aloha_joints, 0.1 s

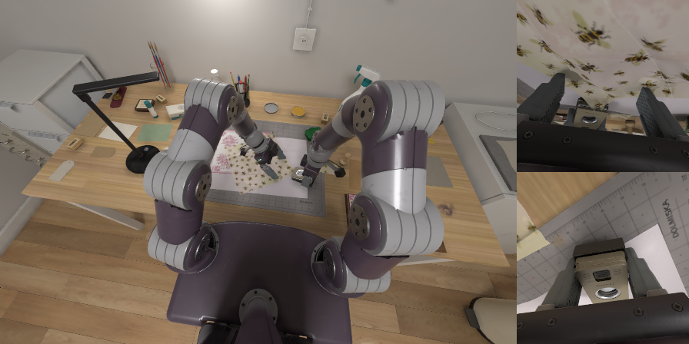R joints -8 17 27 112 -1 24 -59, 378 -145 31, -1 -1 -100, -93 37 0, 56. L joints -12 34 28 91 58 45 -140, 421 -24 22, -13 -59 -80, 97 -23 0, 94. Torso joints 575. Base. Camera 7 8 684, 49 6 -87, 13 -99 0
[-0.204, 0.588, 0.492, 1.588, 1.019, 0.792, -2.452, 1.00, -0.143, 0.300, 0.476, 1.956, -0.022, 0.418, -1.034, 0.60, 0.575, 0.000, 0.000, 0.000]

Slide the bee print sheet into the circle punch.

[-0.207, 0.569, 0.494, 1.602, 1.017, 0.786, -2.453, 1.00, -0.156, 0.298, 0.474, 1.955, -0.052, 0.425, -0.993, 0.49, 0.575, 0.000, 0.000, 0.000]
